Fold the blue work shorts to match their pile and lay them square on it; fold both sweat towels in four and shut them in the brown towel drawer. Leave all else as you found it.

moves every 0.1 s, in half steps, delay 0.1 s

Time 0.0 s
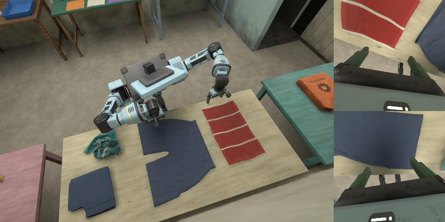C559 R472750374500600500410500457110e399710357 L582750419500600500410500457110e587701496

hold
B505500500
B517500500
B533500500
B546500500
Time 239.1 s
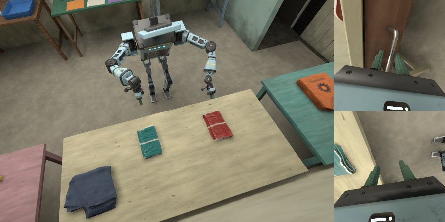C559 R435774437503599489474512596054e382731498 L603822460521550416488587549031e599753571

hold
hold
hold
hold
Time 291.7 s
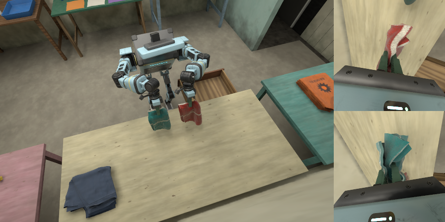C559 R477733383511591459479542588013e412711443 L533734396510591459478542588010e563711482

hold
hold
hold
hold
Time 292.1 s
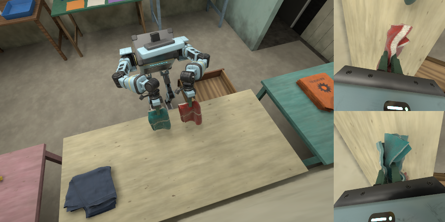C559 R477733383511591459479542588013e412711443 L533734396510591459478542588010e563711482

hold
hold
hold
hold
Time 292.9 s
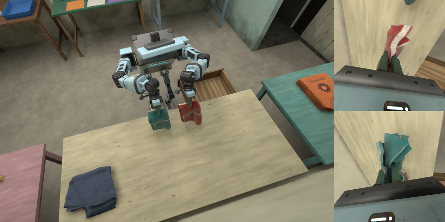C559 R477733383511591459479542588013e412711443 L533734396510591459478542588010e563711482

hold
hold
hold
hold
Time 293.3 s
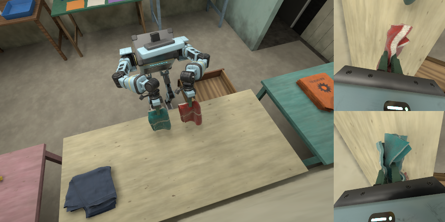C559 R477733383511591459479542588013e412711443 L533734396510591459478542588010e563711482

hold
hold
hold
hold
B497503500
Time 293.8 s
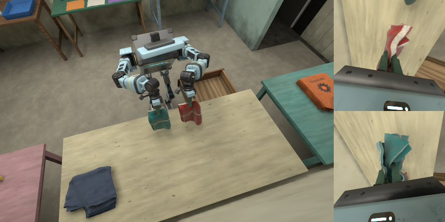C559 R477733383511591459479542588013e412711443 L533734396510591459478542588010e563711482

B489509500
B480516500
B473523501
B467529501
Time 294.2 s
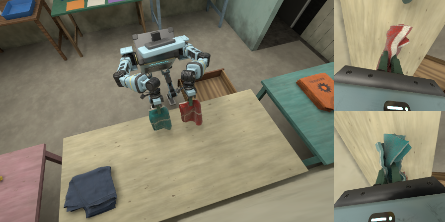C559 R479734387511591460479542588013e414711448 L535734401510591460478542588010e565711486

B464532500
B464532500
B466530501
B470525501
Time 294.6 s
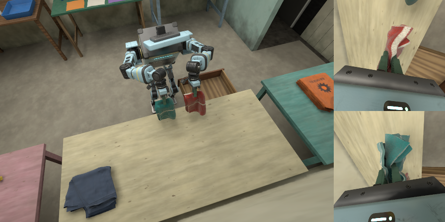C559 R490733408511591459479542588013e426711471 L546733422510591459477542588010e577711509

B476520500
B485513500
hold
B499502500
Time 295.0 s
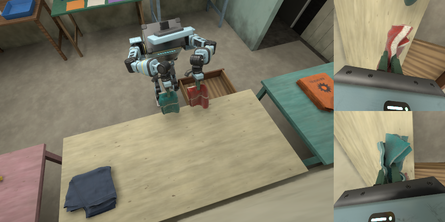C559 R496733419511591459478542588013e430711479 L552733433510591459477542588010e581711518

B500504500
B498509500
B496513501
B495517501
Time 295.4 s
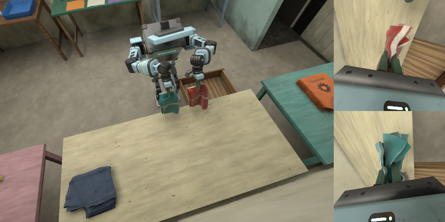C559 R497734419511591460479542588013e431711480 L553734433511591459477542588010e582711518

B494521500
B493524500
B493526500
B492529501
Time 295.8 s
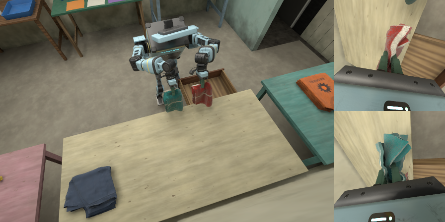C559 R505733423511591460478542588013e439711484 L561734437511591459477542588010e590711523

B491531501
B491533501
B491535501
B490537501
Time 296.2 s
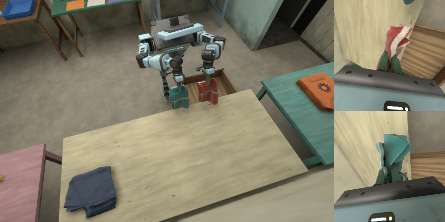C559 R519733431511591459478542588013e455711493 L575733446511591459477542588010e606711532

B490538501
B490538501
B489538501
B489538501
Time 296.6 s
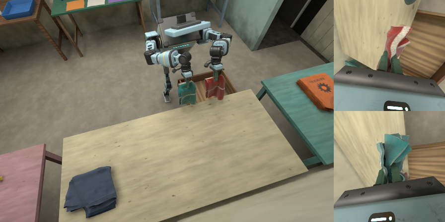C559 R535733440511591460478542588013e470711501 L591734454511591459477542588010e621711541

B490538500
B490537500
B490536501
B491534501
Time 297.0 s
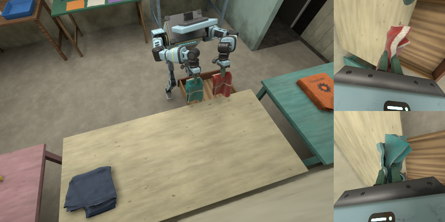C559 R550733449511591460478542588013e485711510 L606734463511591459477542588010e636711550

B491533501
B492530501
B492528501
B493525500
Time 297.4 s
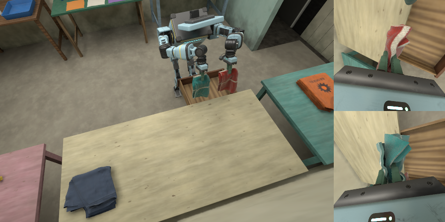C559 R562733455511591460477542588013e495711515 L617734470511591459476542588010e645711555

B494522500
B495518501
B496515501
B497511500
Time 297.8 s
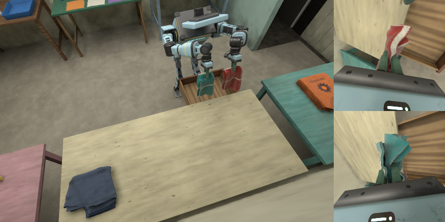C559 R571733461511591460477542588013e505711521 L627734476511591459476542587010e656711562

B498508500
hold
hold
hold
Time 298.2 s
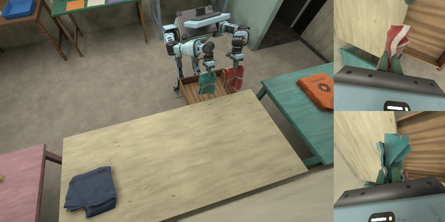C559 R574733462511591460477542588013e507711522 L630733477511591459476542587010e658711563

hold
hold
hold
hold
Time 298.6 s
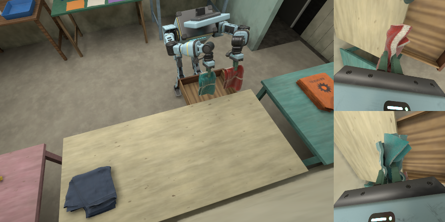C559 R574733462511591460477542588013e507711522 L629734477511591459476542587010e657711563

hold
hold
hold
hold
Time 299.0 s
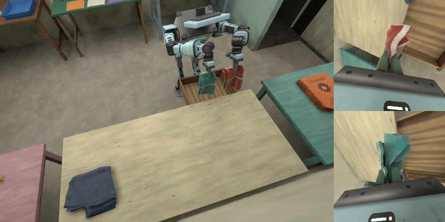C559 R574733462511591460477542588013e507711522 L629734477511591459476542587010e658711563

hold
hold
hold
hold
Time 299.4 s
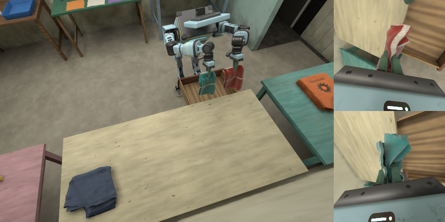C559 R574733462511591460477542588013e507711522 L629734477511591459476542587010e658711563

hold
hold
hold
hold
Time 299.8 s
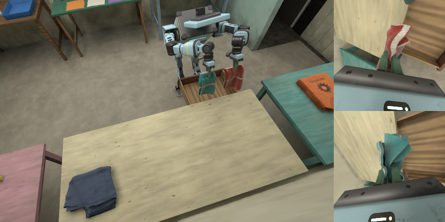C559 R574733462511591460477542588013e507711522 L629734477511591459476542587010e658711563

hold
hold
hold
hold
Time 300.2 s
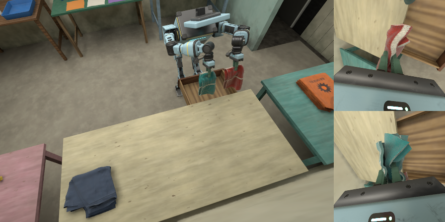C559 R574733462511591460477542588013e507711522 L629734477511591459476542587010e658711563

hold
hold
hold
hold
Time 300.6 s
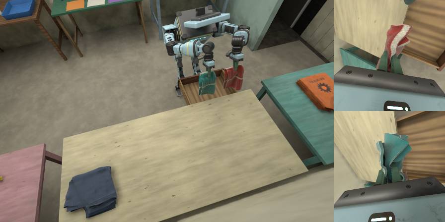C559 R574733462511591460477542588013e507711522 L629734477511591459476542587010e658711563

hold
hold
hold
hold
R498502502 L498502502
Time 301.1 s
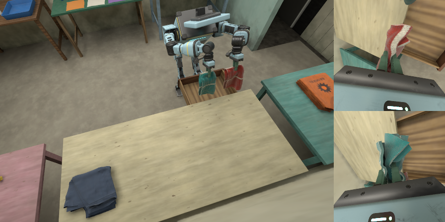C559 R574733462511591460477542588013e507711522 L629734477511591459476542587010e658711563

R498506504 L498506504
R497512508 L497510508
R493516512 L495516510
R491522515 L493522514
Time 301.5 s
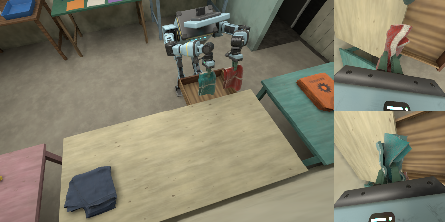C559 R573736464511591459477542588013e504712521 L629736479511591459476542587010e659712563

R491530517 L491528515
R493536514 L491534515500502500500
R493540512 L495540510
R496544506 L498544506
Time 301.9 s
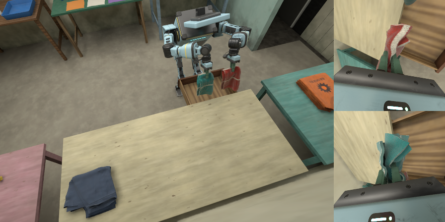C559 R571743467511591459477542588013e499716520 L627743482511591460477542588010e663716564

R498544502 L498544500
R500546498 L500546496
R502546496 L502546496e510516501
R502546494 L502546494
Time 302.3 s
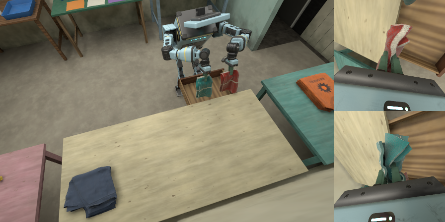C559 R571752467511591460477542588013e497720519 L627752481511591460477542588010e665720563

R501544492 L501544492
R503544486498500500500 L503544486
R505542480 L505542480
R507542478 L504540476
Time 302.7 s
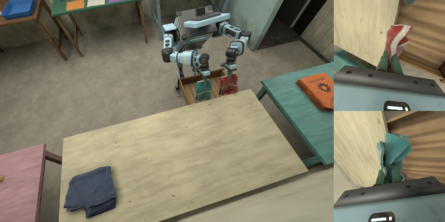C559 R572763464511591459477542588013e498726518 L628763478511591460477542588010e665725562

R507542478 L506542476
R505542482 L505542482
R503542488 L503542490
R502544498 L500544498
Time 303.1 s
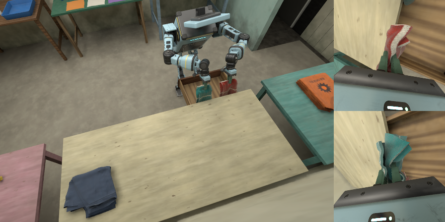C559 R573772460511591459477542588013e500731517 L629772474511591460477542588010e664731561

R498546506 L498546506
R495540512 L497540512
R493534520 L495534518e514508507
R494528530 L494528528
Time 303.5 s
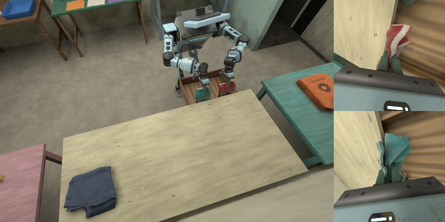C559 R572781462511590459477543588013e497735517 L628781477511591460477542588010e666735562

R490524539 L492524537498502500500
R489520543 L491522543
R489520545 L489522547
R489522545 L489522545
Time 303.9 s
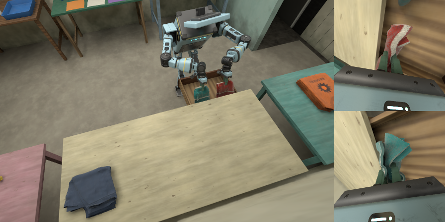C559 R570786471511590459477543587013e491738518 L626787486510591459477542588010e672737565

R489524541502500502500e480502503 L491522541
R490526539 L490524539
R490526539502500500500 L490526539502500500500
R490528539 L490528537
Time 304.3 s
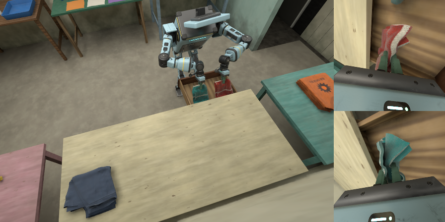C559 R568792480511591460477542588013e487739518 L623792495510591460477541588010e675740567

R490528537504502500500 L490528535502500500500
R492528535504502502500 L492530537504500502500e506508506
R492530535506500502500 L492530537504500502500
R492532535508500501500 L492530535504500502500
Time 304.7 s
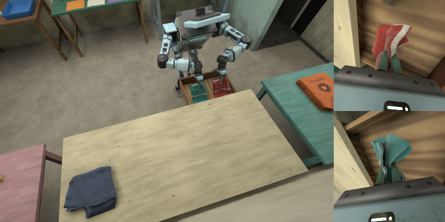C559 R566798488510592462477539589013e485742519 L621798502510592462477539589010e677742569

R492534535508500501500 L492534533506500502500
R492532531506500502500 L494532528506500502500
R494528526506500502500 L494528524506500502500
R495522520 L495522520506500502500
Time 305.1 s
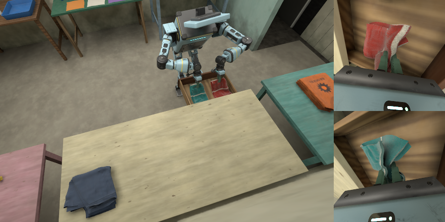C559 R564804494509594466476535591013e484745519 L620804508509594466477535591010e678745570

R495518516504500500500 L495518516
R497512510 L497512510502500500500
R498506504 L498506506502500500500
R500502502
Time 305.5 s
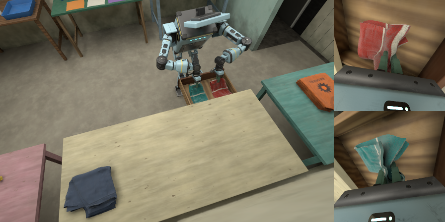C559 R563808497509594468476533591013e483747520 L619808511508594468476533591010e678747570

hold
L500500500
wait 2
R500504504502500502500 L498504504502500502500
R499510508504500502500 L499510508506500502500
R497518514508500501500 L499520514508500501500
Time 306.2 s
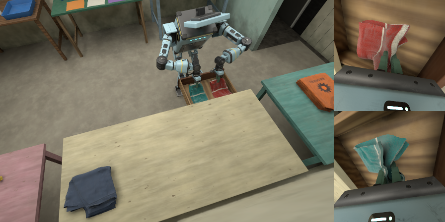C559 R563809497508595469476532592013e483748520 L619809512508595469476532592010e678748571

R495526518510500503500 L495526518512500503500
R495532522512500505500 L495532522514500503500
R497534522514502505500 L495534522514500503500
R495534520516502503500 L495534522516500505500e496512498
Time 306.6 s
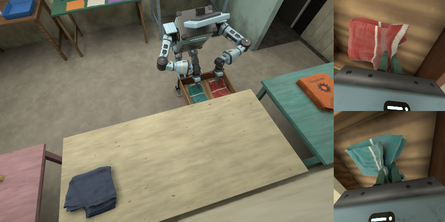C559 R562814501506597476475525594013e484750520 L618814515506597476476525594010e678750571

R495532520516500503500 L495532518516500505500e494510496
R495528516514500503500 L497530514516500503500
R497526514512500503500 L497526514514500503500
R499520508510500503500e504504500 L497518510510500503500
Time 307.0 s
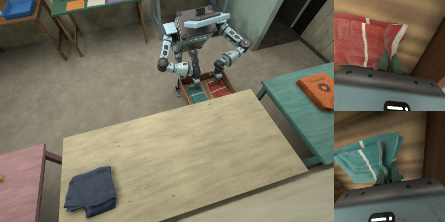C559 R562821505503599487475514596013e485753520 L617821519504599487475514596010e677753570

R498512506506500502510e508496498 L496512506506500502512
R498504506e500498500 L498504506
R497500508502500500510 L499500510502500500514
R497498510 L499498510
